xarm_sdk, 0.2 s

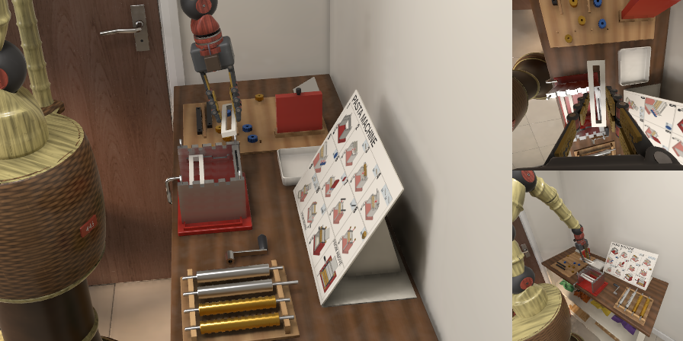R 429 300 200, 15 6 -99, 89 42 16, 33. Base. Camera 1177 -1131 1026, -37 77 -52, 91 40 -5
arm.set_servo_cartesian([429.0, 299.5, 200.1, 170.9, 0.7, 115.0])
arm.set_gripper_position(212)
base.move(0.0, 0.0, 0.0)

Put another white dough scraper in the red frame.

arm.set_servo_cartesian([438.1, 241.8, 202.5, 169.7, 2.0, 117.0])
arm.set_gripper_position(149)
base.move(0.0, -0.1, 0.0)
